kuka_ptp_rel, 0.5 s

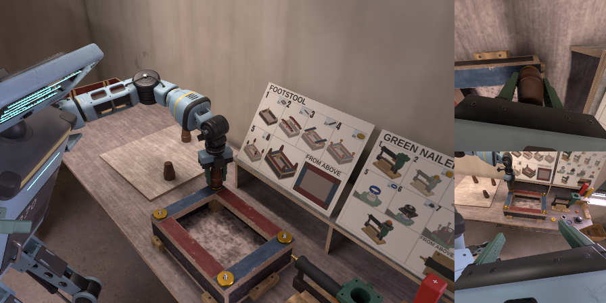R joints 58 78 40 134 -55 90 -3, 293 -303 464, 59 59 -56, 80 -53 28, 110. L joints 130 38 -114 80 -77 78 156, 593 275 134, 0 1 -100, 89 46 0, 47. Torso joints 402. Base. Camera 725 -757 923, -7 84 -54, 100 8 -1

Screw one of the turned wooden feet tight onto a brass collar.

R: PTP_REL {A1 -0.03, A2 0.07, A3 -0.11, A4 -0.05, A5 -0.05, A6 -0.10, A7 -0.08}
L: PTP_REL {A1 -1.12, A2 0.31, A3 1.33, A4 0.19, A5 -1.20, A6 0.26, A7 -16.62}
L: GRIP(37.1)
